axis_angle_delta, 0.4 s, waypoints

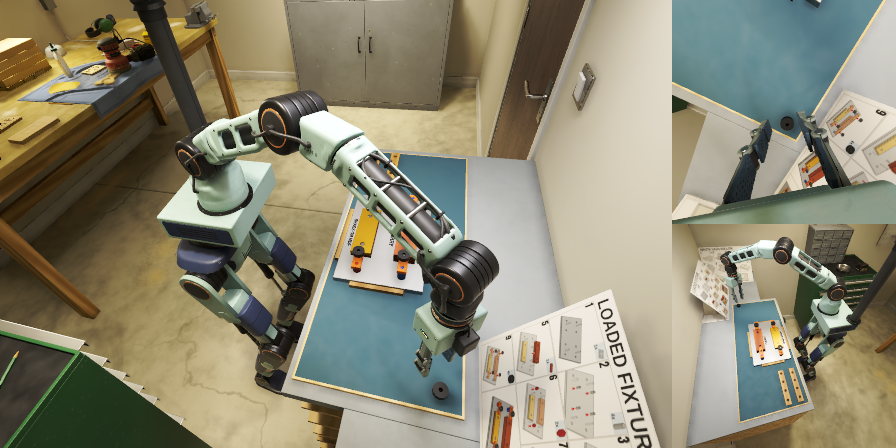R 609 -299 109, -1 1 -100, 74 68 0, 47. Base. Camera 549 -608 786, -23 66 -72, 96 25 -8

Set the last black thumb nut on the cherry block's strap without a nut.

position: 2.1 -2.4 -4.3; rotation: -0.07 -0.14 0.99 5.9
base: 0.0 0.0 0.0
